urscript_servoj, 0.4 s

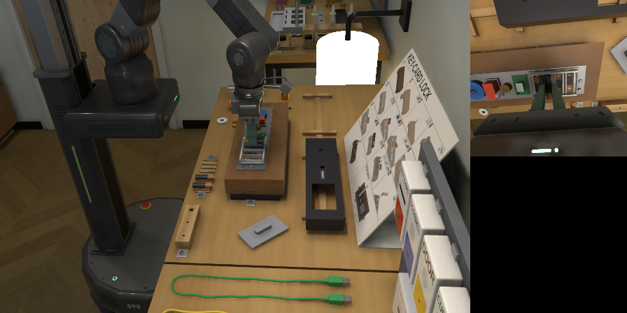R joints 28 44 90 0 46 -28, 461 -286 103, 0 0 -100, 0 -100 0, 13. Torso joints 486. Camera 584 -1263 721, -14 81 -56, 99 12 -8
servoj([0.4868, 0.7626, 1.5705, 0.0007, 0.8092, -0.4921])
rq_move(225)
set_torso([0.486])

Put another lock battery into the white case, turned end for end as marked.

servoj([0.4871, 0.7836, 1.5739, 0.0007, 0.7852, -0.4922])
rq_move(232)
